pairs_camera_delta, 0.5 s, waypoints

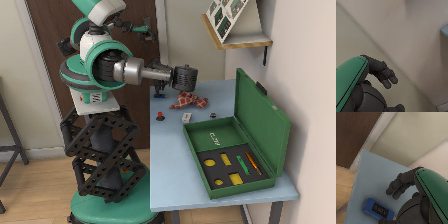R -44 -118 1685, 6 85 53, 30 -52 80, 41, tips 15 19 125, 23 75 126, 7 75 125, -10 40 66, -22 39 59. L -111 -426 1889, 44 72 53, -89 44 13, 36, tips 15 -22 124, 24 -73 125, 6 -72 125, -10 -40 66, -21 -39 60. Base. Camera 855, -7 -84 -54

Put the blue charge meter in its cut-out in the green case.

R: position x=+0 y=+5 z=+2 rotation rx=+0.5 ry=-0.5 rz=-0.2 thumb thumb_x=+0 thumb_y=+0 thumb_z=+0 index index_x=+0 index_y=+0 index_z=+0 middle middle_x=+0 middle_y=+0 middle_z=+0 ring ring_x=+0 ring_y=+0 ring_z=+0 little little_x=+0 little_y=+0 little_z=+0 | L: position x=+0 y=+0 z=+0 grip=+1 thumb thumb_x=+0 thumb_y=+0 thumb_z=+0 index index_x=+0 index_y=+0 index_z=+0 middle middle_x=+0 middle_y=+0 middle_z=+0 ring ring_x=+0 ring_y=+0 ring_z=-1 little little_x=+0 little_y=+0 little_z=+0 | base forward=+0 left=+0 turn_left=+0.0
